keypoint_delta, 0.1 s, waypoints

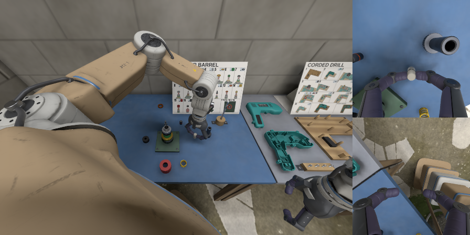R 334 442 50, 0 100 0, -58 0 -81, 46, tips 0 -32 130, 0 31 131. L 96 521 341, 0 100 0, 80 0 -61, 12, tips 0 15 129, 0 -14 130. Base. Head 43 48. Camera 542, 0 74 67, 100 0 0

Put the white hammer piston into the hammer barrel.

R500500499496500499501500506t500500500i500500500 L464459511493499512508499490t500494498i500508496 B500500500 E499500
